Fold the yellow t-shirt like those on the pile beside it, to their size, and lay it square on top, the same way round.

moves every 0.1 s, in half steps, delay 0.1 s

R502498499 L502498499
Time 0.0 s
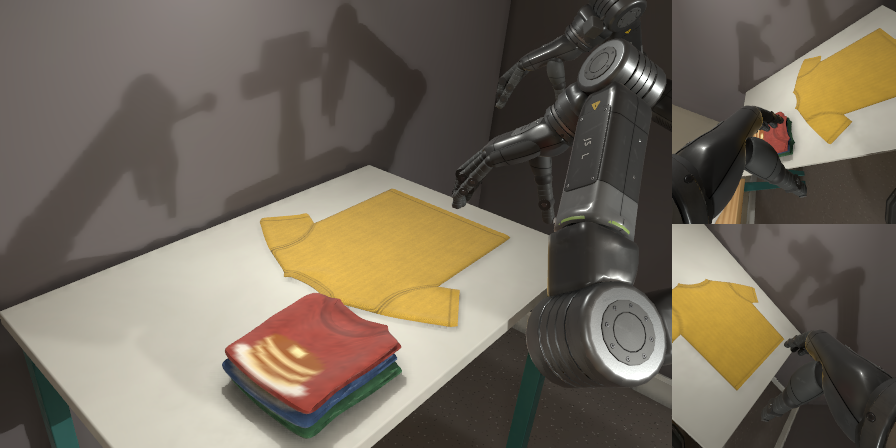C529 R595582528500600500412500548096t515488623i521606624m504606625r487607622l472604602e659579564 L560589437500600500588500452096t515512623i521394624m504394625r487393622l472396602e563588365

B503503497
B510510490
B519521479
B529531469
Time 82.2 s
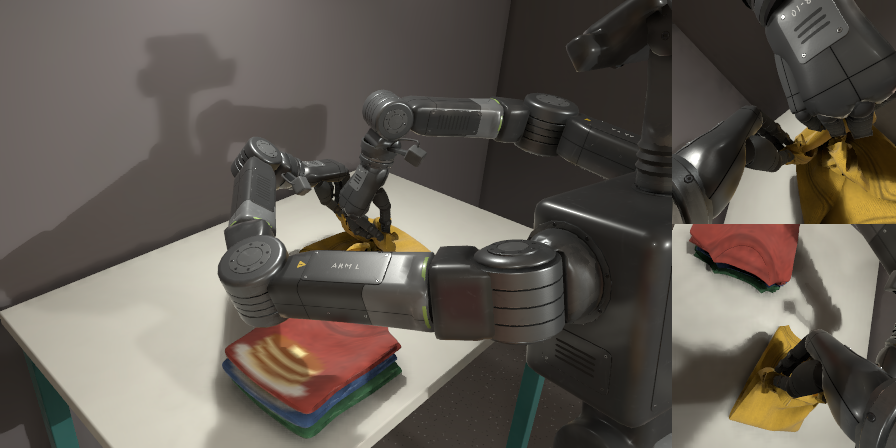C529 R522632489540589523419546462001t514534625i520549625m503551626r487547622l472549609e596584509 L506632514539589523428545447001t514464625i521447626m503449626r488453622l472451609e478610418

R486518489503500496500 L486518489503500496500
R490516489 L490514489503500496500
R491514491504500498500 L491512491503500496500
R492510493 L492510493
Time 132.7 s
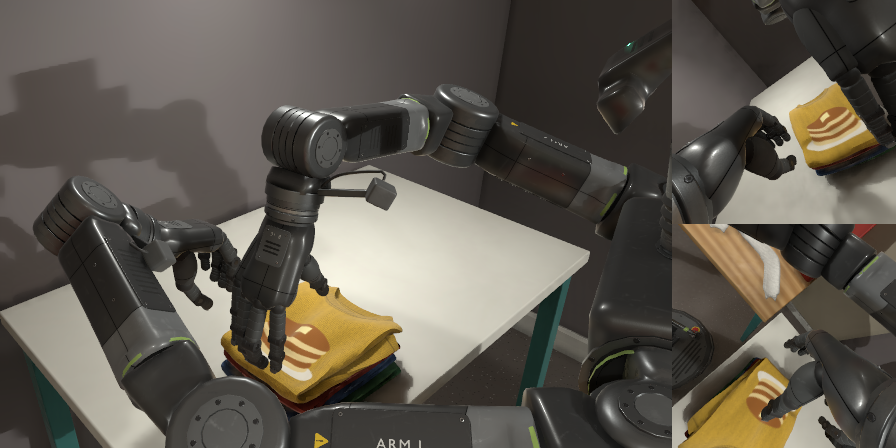C529 R491609395515594529455533417096t515488623i521605625m503606625r487607622l472604602e546567458 L462614418521597515439525425022t515473624i521435625m504435625r488435621l472432610e482595340

R527492518501470497500e509488514 L506502526493498503500t500499500i500501500m500501500e502486528
R527496520502470499500 L507504528492500502500t500494499i500504499m500502500
R529494519504470498500 L505500529492500502500t500502501i500498500m500499500
R530496521504470498500 L509506529492500502500m500499500
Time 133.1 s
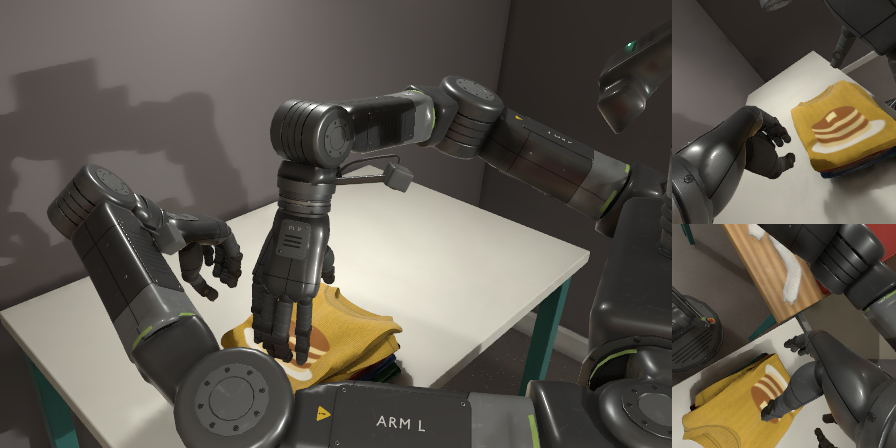C529 R495608399510594533471534410096t515488623i521605625m503606625r487607622l472604602e547565461 L462614422519598511439521424017t515469624i521438625m504437625r488435621l472433610e482593344

R529496519504468498500 L509504529492498502500
R528496522504466498500 L509504529492498502500
R528498522504466500500 L512506530492498502500t500501500
R528500522504468500500 L514508529492498502500
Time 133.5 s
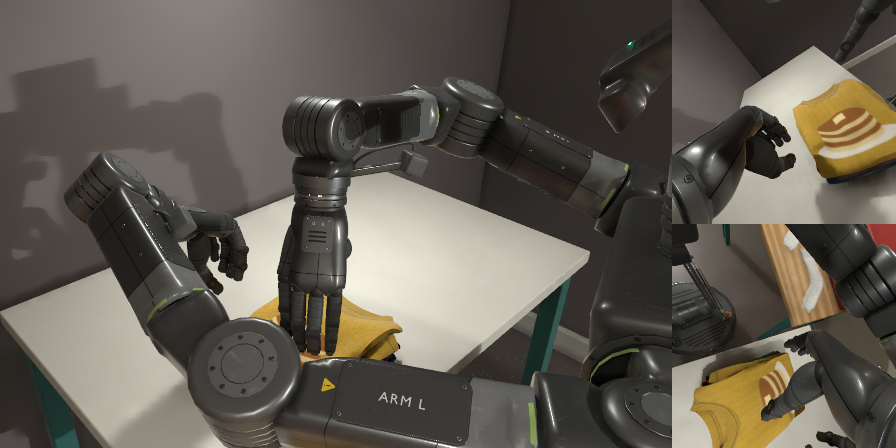C529 R501608404502593537496537407096t515488623i521605625m503606625r487607622l472604602e549567466 L463616429519598504439515422019t515470624i521436625m504436625r488435621l472433610e484591353

R530502521504468500500 L514508529492498502500
R529506519504468500500e508502516 L514510529492498502500
R527510520504468500500 L516512528491500500500
R526512521504468500500 L516516528491498500500
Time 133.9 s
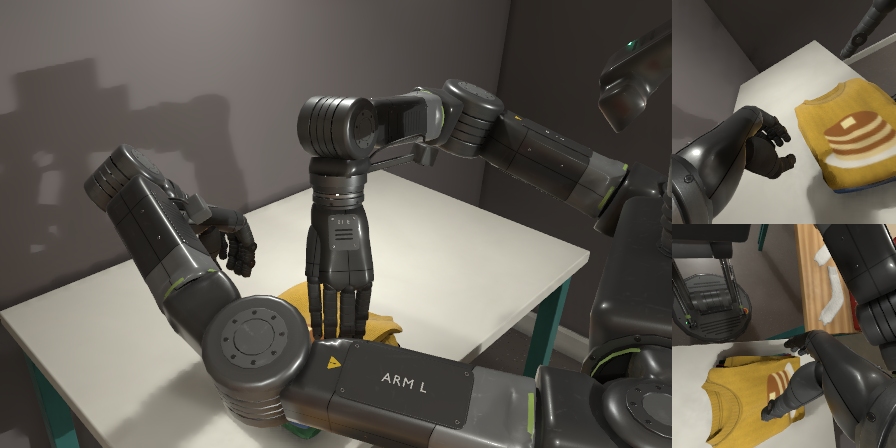C529 R506609407493592539515540409096t515488623i521605625m503606625r487607622l472604602e550568468 L465618434518598499440510420019t515471624i521436625m504436625r488435621l472433610e485591358

R526516521504470500500 L517516530492498502500
R525518519505472502500 L517518527492498502500
R525518519505472502500 L517518527492500502500
R524520517504472503500 L518518524494498501500
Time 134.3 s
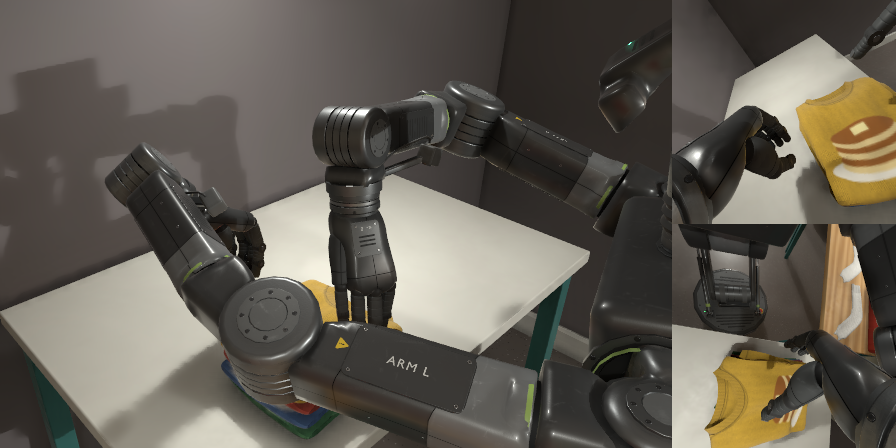C529 R510612412484590540534543416096t515488623i521605625m503606625r487607622l472604602e551570472 L468622440518598493441505419020t515471624i521436625m504436625r488435621l472433610e488590365

R521520516504474503500 L518518524494498501500
R520522515504476503500 L517518521494498501500
R520522515505478502500 L517518521494500501500
R518520514505480502500e510504515 L516516519494498501500
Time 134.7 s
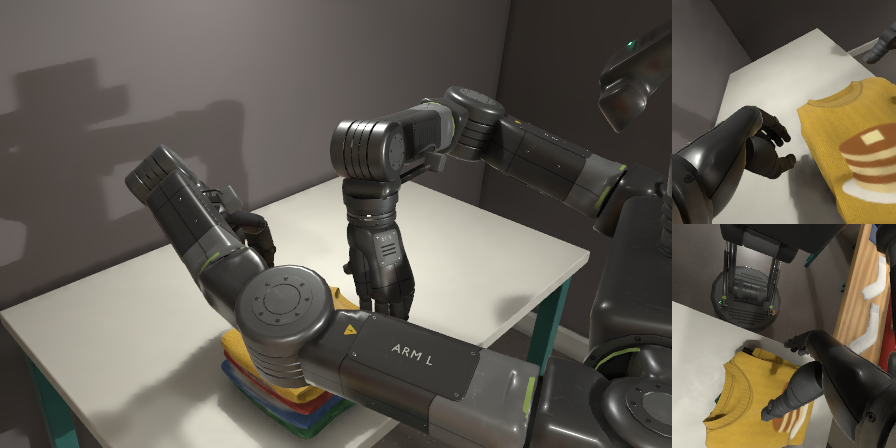C529 R514617415475589538548546425096t515488623i521605625m503606625r487607622l472604602e553573476 L471626445518598489442501419020t515471624i521436625m504436625r488435621l472433610e491591371

R517518512503480501500 L518516518
R514516511503482501500 L516514515496500502500
R513518509503484501500 L513514514496500502500
R512516507502486504500 L512510512496498500500
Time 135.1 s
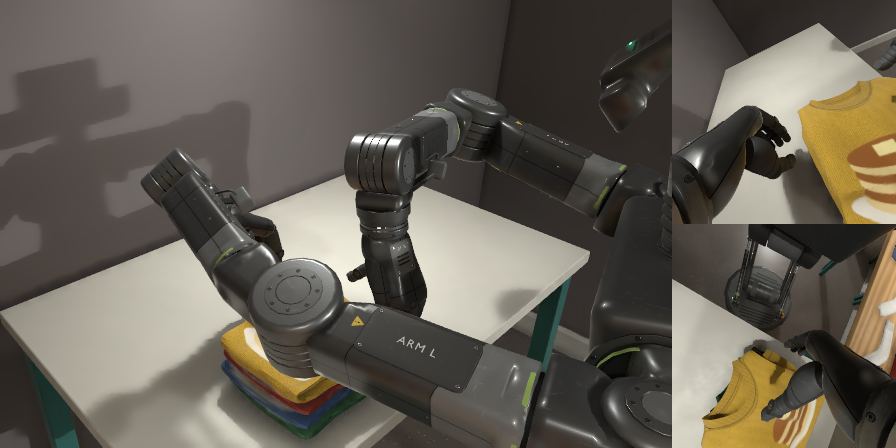C529 R517621418468587536558549435096t515488623i521605625m503606625r487607622l472604602e555575479 L474630449517597485442497418020t515471624i521436625m504436625r488435621l472433610e494592377

R510512506501490502500 L511508508
R507506505501494502500 L509504505498500501500
L504500500
R502498499
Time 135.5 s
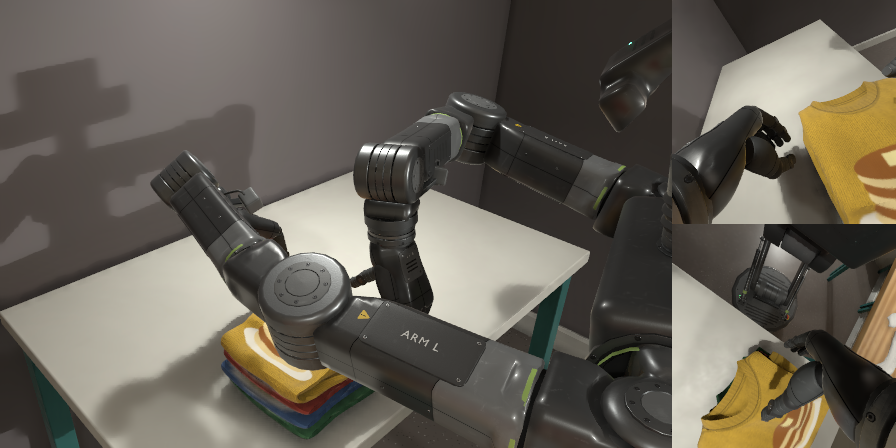C529 R518624419464587535562550439096t515488623i521605625m503606625r487607622l472604602e555576481 L476632451517597483443496418020t515471624i521436625m504436625r488435621l472433610e495592379

hold
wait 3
R501498497 L503498496
L502498495
hold
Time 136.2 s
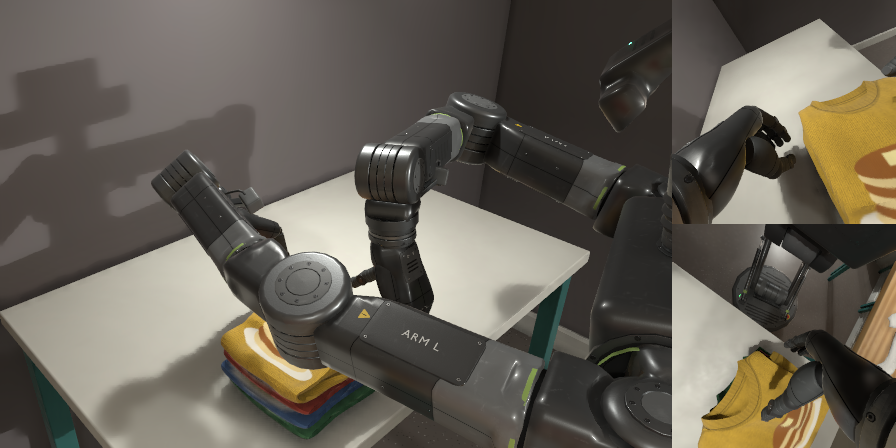C529 R518624419464587535562550439096t515488623i521605625m503606625r487607622l472604602e555576480 L476632451517597483443496418020t515471624i521436625m504436625r488435621l472433610e495592379

hold
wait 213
L504498498
R502502499 L504502498
R502506499 L505506497
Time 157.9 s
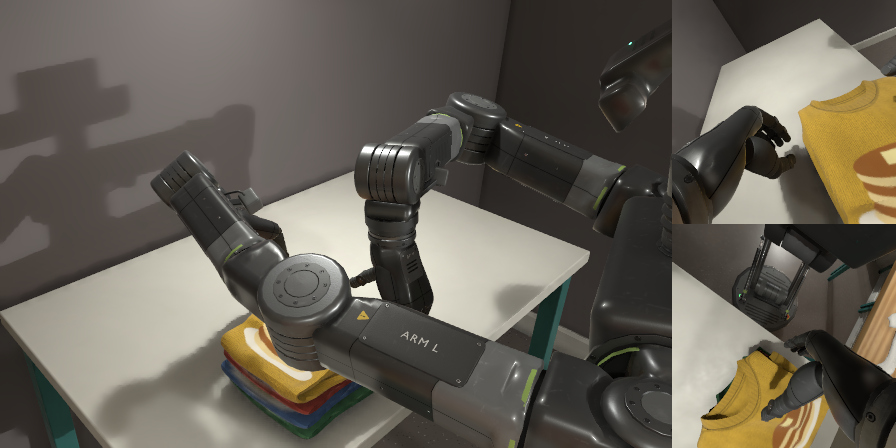C529 R518624419464587535562550439096t515488623i521605625m503606625r487607622l472604602e555577480 L475632450517597483443496418020t515471624i521436625m504436625r488435621l472433610e495593378

R502510499 L505508496
R500512500 L503508496
R500514500 L505510496
R500514500 L505512497
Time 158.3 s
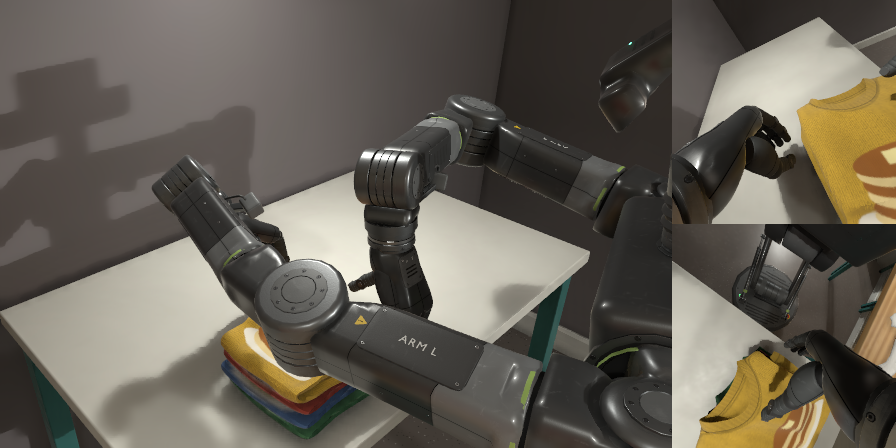C529 R518626419464586535562550439096t515488623i521605625m503606625r487607622l472604602e555578480 L476634450517597483443496418020t515471624i521436625m504436625r488435621l472433610e494594378

R500514500 L505512496
R500514500 L505512496e497504493
R498514501 L506510495e494504492
R498512501 L506508495e496504491
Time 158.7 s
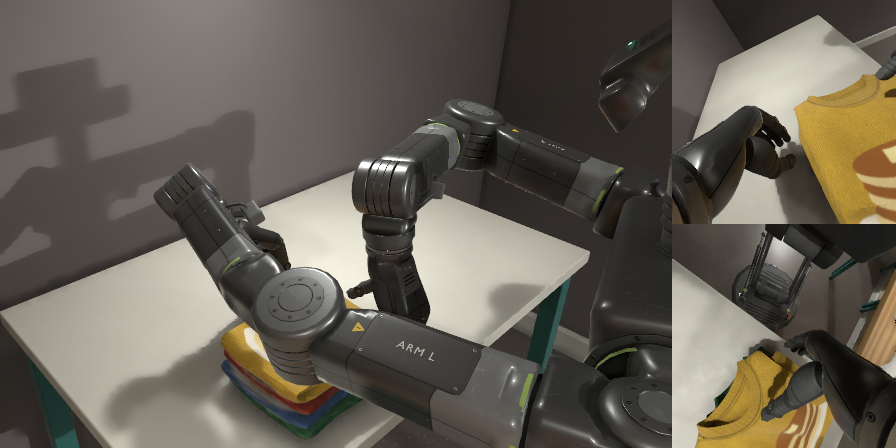C529 R518629419464587535562550439096t515488623i521605625m503606625r487607622l472604602e555580481 L476637450517597483443496418020t515471624i521436625m504436625r488435621l472433610e494596376

R497506504 L506506495
R497504504 L505504493
R495500504 L508500494
R495498504 L508498494
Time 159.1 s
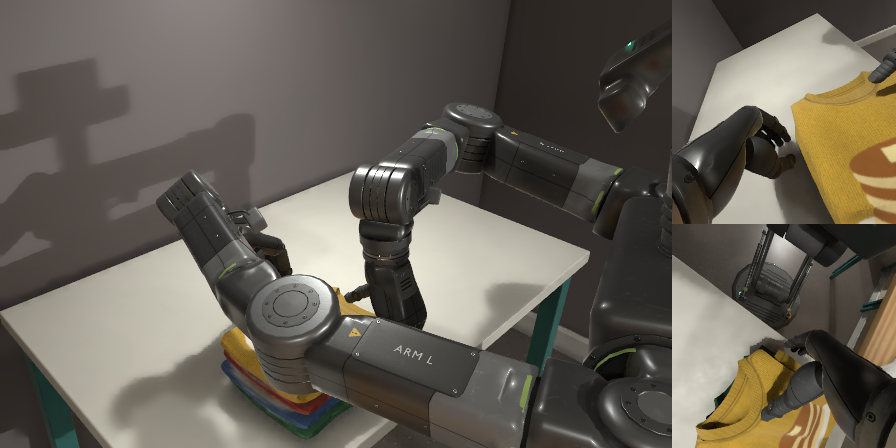C529 R517631420464587535562550439096t515488623i521605625m503606625r487607622l472604602e555581481 L477639449517597483443496418020t515471624i521436625m504436625r488435621l472433610e492596374

R495496507 L508498494
R493498508 L509498491
R491498509 L509498491
R493496508 L509496491
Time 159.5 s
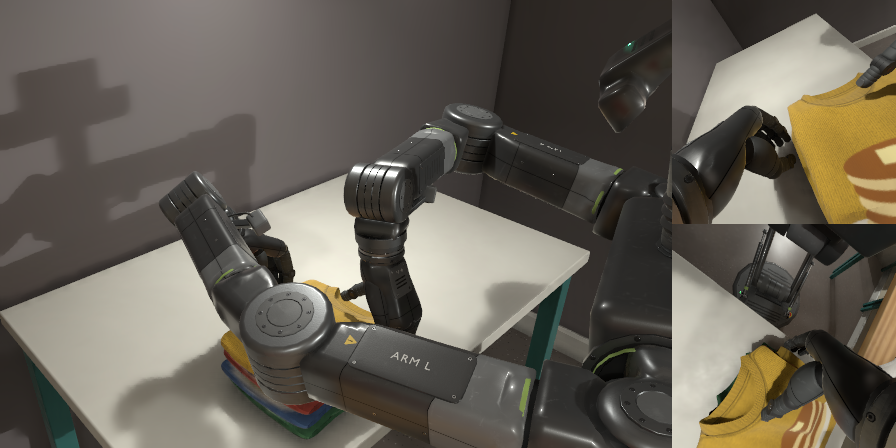C529 R515631422464587535562550439096t515488623i521605625m503606625r487607622l472604602e555581481 L478639447517597483443496418020t515471624i521436625m504436625r488435621l472433610e490598370

R493496508 L508496494
R495496507 L508496494
R495496507 L508496494
R495494507 L507496492
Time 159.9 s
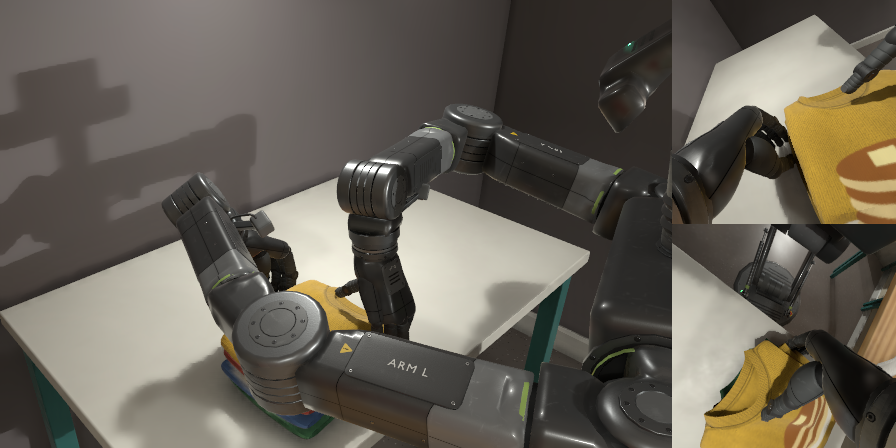C529 R513631423464587535562550439096t515488623i521605625m503606625r487607622l472604602e555581482 L480639446517597483443496418020t515471624i521436625m504436625r488435621l472433610e490598368

R494494505 L508496494
R495496504 L508496494
R495496504m501499500 L508496494
R496496506 L508496494
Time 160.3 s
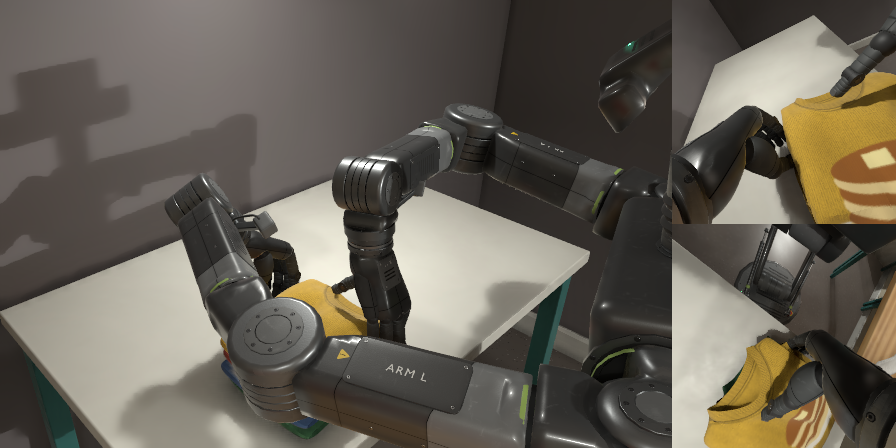C529 R512631425464587535562550439096t515488623i521606624m504608625r487607622l472604602e555581482 L481638445517597483443496418020t515471624i520436625m504436625r488435621l472433610e489598366

R496494506m501496501 L508494494i501500500
R496496506i500498501
R495496507m500494502 L506496495
Ri499496501m500493502 L508496494i502501500
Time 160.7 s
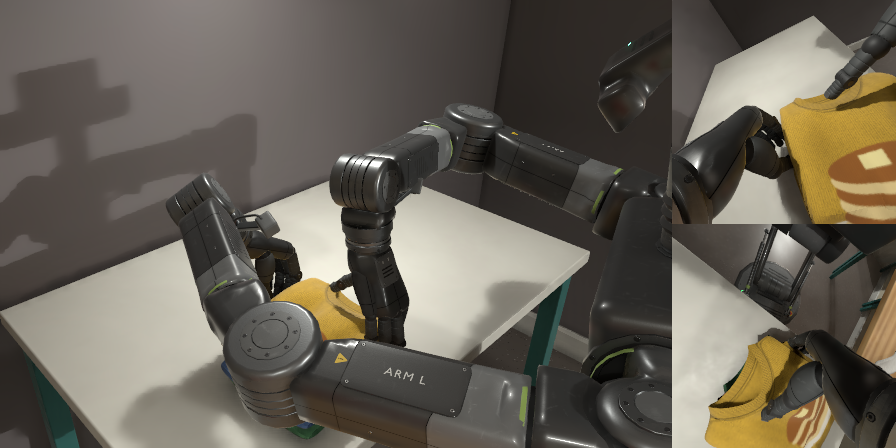C529 R511630425464587534562549439096t515488623i522608623m504610624r487608621l472604602e556581482 L481638445517597483443496418020t515471624i520435625m504436625r488435621l472433610e488598365

Ri499495502m500492502r500498500 Lt500497500i501501500r500504500l500505500
Ri499494502m500490502 Lt501493498i501504499m500501499
Rm500490502 Lt501491498i500505499m500502500r500504500
Ri499494502m500490502r501498500 Ll500502500
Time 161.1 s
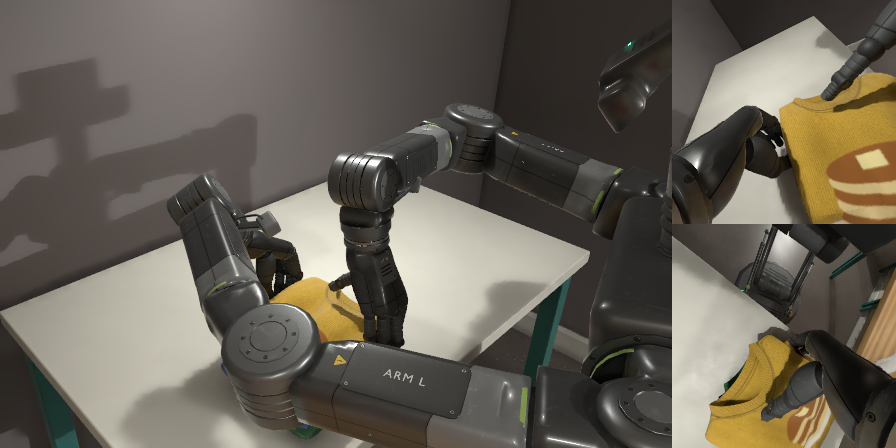C529 R511630425464587534562549439096t515488623i521608623m504610625r487607621l472604602e556581482 L481638444517597483443496418016t516466623i520435625m504436624r488439622l472437610e488598364

Rm500490501r500499500 Lt500497499
Ri500495502m500490501r500500501 Lt499500500i501502500r500501500l500502500
Ri500495502r500501500 Lt499503501i501501500r500502500
Lt499504501i501500500
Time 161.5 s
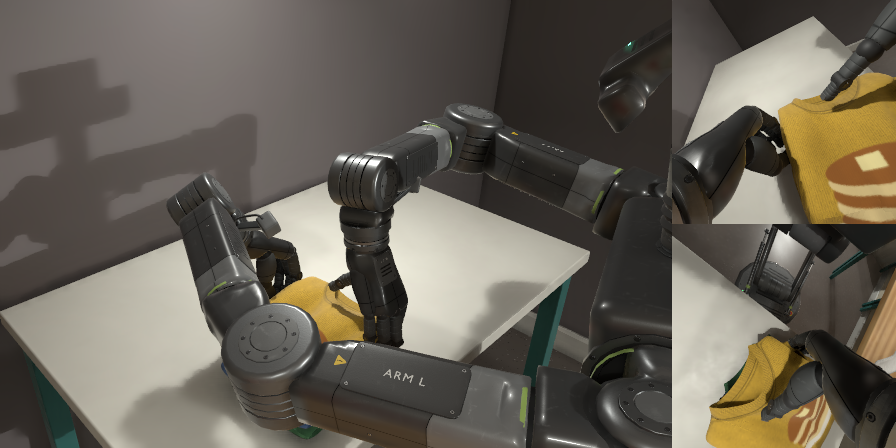C529 R511630426464587534562549439096t515488623i521606624m504607625r488606621l472604602e556581482 L481638444517597483443496418009t516462622i520438625m504438625r488440621l472438610e488598364

Rm500491501
Lt500503501
Ri500497501
Ri500498501 Lt500502501
Rm501493501 Li501500500
Ri500499500m501494501
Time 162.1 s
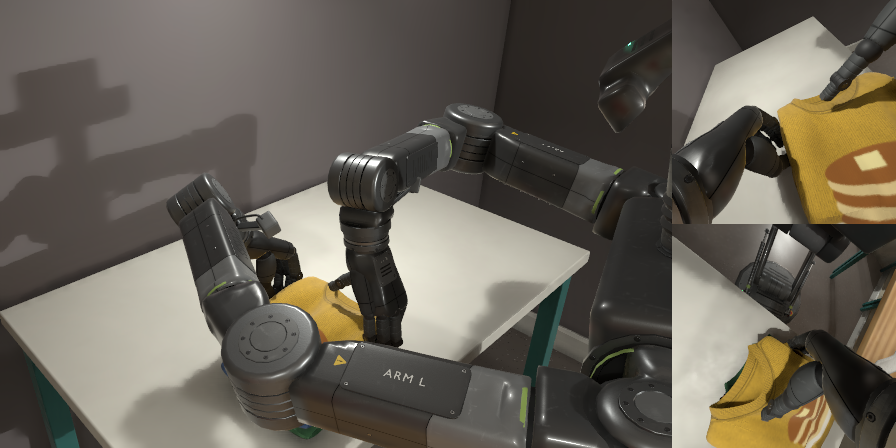C529 R511630426464587534562549439096t515488623i521603625m504605625r488607621l472604602e556581482 L482638444517597483443496418015t515467624i520437625m504438625r488442621l472439610e488598364

Ll500501500
Ri500501500m500495501
Rm500496501
Ri500503499m500497501
Ri499503499m500497501 L504498498
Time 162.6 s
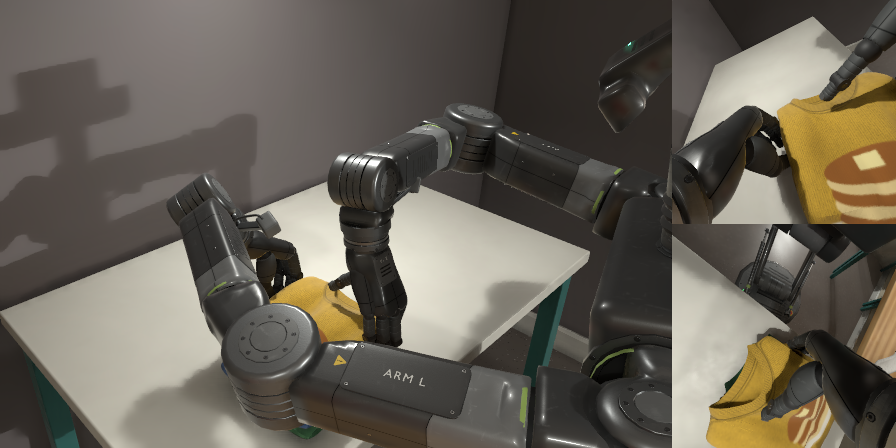C529 R511630426464587534562550439096t515488623i521604625m504605626r488607621l472604602e556581482 L482638444517597483443496418015t515468624i521437625m504438625r488442621l472440609e488598364

Rm500497501
Rm499497500 Lt500501500
Ri500501500m499497500
hold
Ri501500500m500497500
R502496499
R502494499m500498500 L504496498
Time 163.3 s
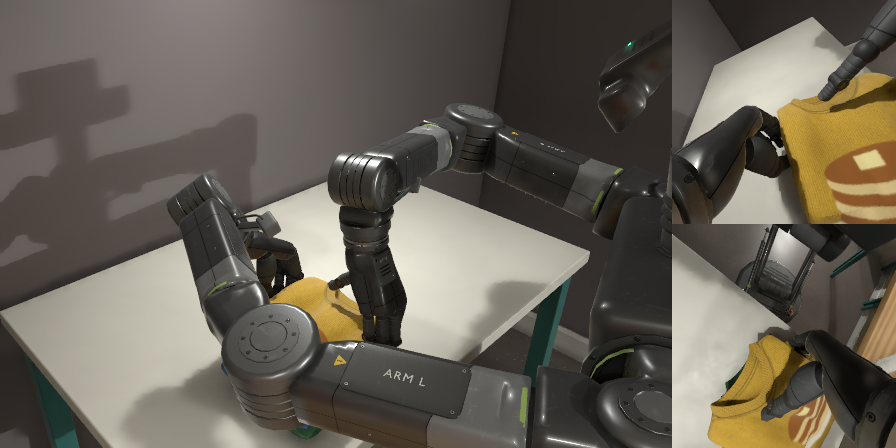C529 R511630426464587535562550439096t515488623i521606624m504605625r488607621l472604602e556581482 L482638444517597483443496418016t515468624i521437625m504438625r488442621l472440609e488599364

R502492499 L504494498
Rm500500501
R502494499m500501500 L502492499
R502494499 L504494498
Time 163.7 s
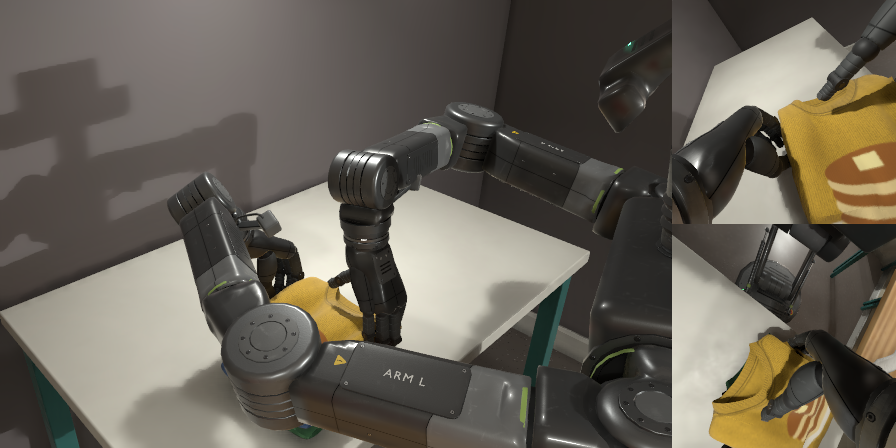C529 R511629426464587535562550439096t515488623i521606624m504605626r488607621l472604602e556581482 L482637444517597483443496418016t515468624i521437625m504438625r488442621l472440609e488598364

R502492499m500501499e502488499 L504494498
R502494499m500501500e502490499 L503494496
R501494502e499496498 L503494496
R501496502
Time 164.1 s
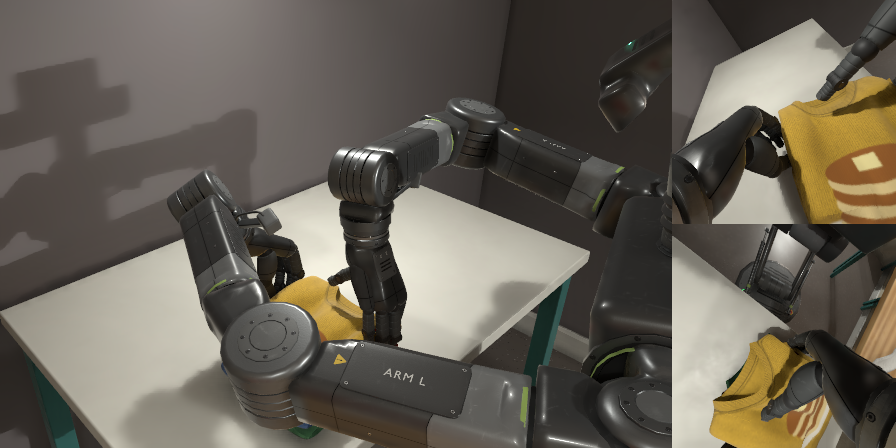C529 R511628426464586535562550439096t515488623i521606624m504606625r488607621l472604602e556579482 L482636444517597483443496418016t514468624i521437625m504438625r488442621l472440609e488598364

R499496503 L504496498
hold
R502496499
hold
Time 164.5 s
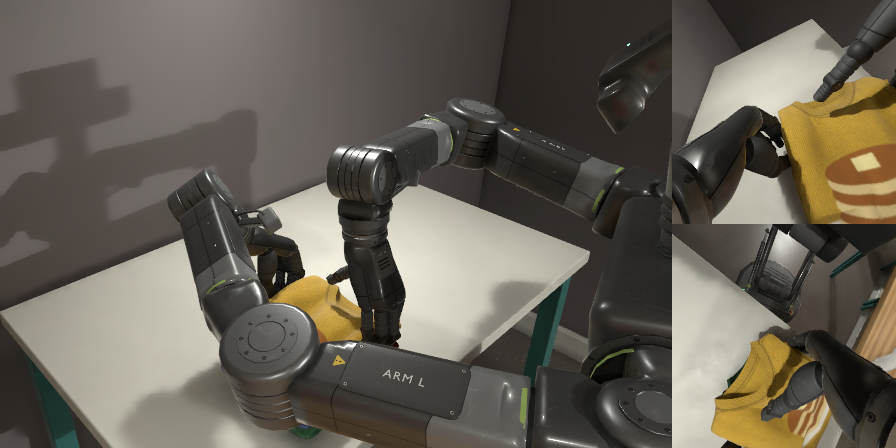C529 R510628426464587535562550439096t515488623i521606624m504606626r488607621l472604602e556579482 L482636444517597483443496418016t514468624i521437625m504438625r488442621l472440609e487598364

hold
hold
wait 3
R504498498 L500500500
R505498496 L499500503
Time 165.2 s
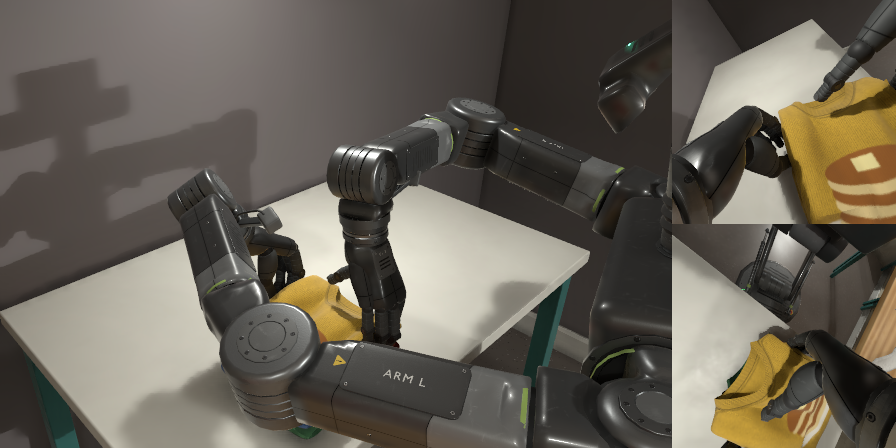C529 R510628426464587535562550439096t515488623i521606624m504606626r488607621l472604602e556579482 L482636444517597483443496418016t515468624i521437625m504438625r488442621l472440609e487598364

R506498495 L497498504
R508496494 L495498504
R512494492 L495496507
R513494489 L493494508
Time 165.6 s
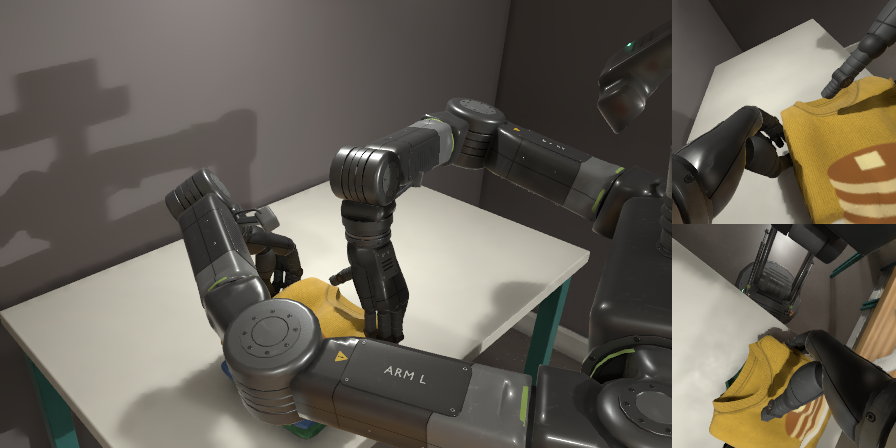C529 R512627425464587535562550439096t515488623i521606624m504606626r488607621l472604602e556579482 L481636445517597483443496418016t515468624i521437625m504438625r488442621l472440609e488597366

R513494489 L493494508
R511492490 L493494508
R511490490 L493492508
R513488489 L493488508t500502500i500498500m500498500r500493500l501493500
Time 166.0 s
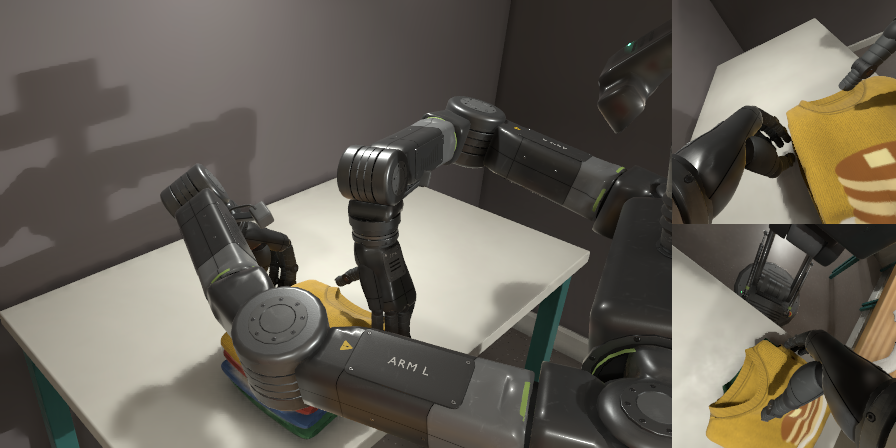C529 R513626423464586535562550439096t515488623i521606624m504606626r488607621l472604602e556578482 L479635447517597483443496418016t515468624i521437625m504438625r488442621l472440609e490596369

R512484488 L493486508
R512480488 L493482508l500494500
R511478490 L495482507
R510478493 L496482506
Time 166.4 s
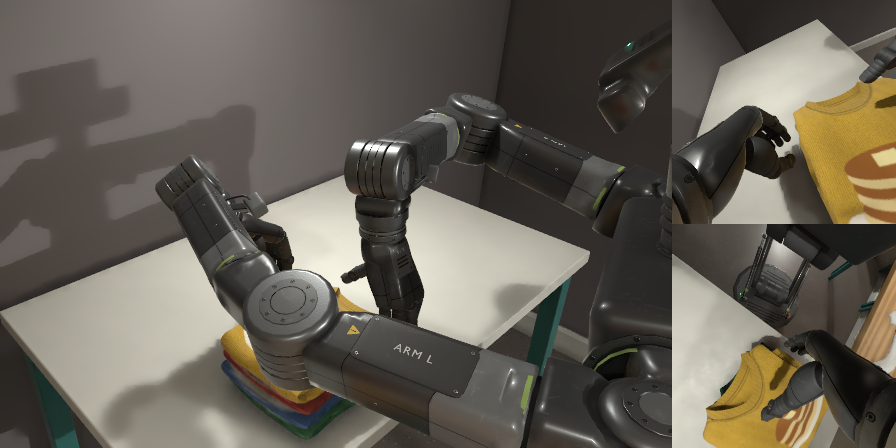C529 R516623421464587535562550439096t515488623i521606624m504606626r488607621l472604602e555577481 L477632449517597483443496418019t515470624i521436625m504436625r488435621l473434610e492594373

R508480494 L498484505
R508484494 L497486504
R505490496 L500492500
hold
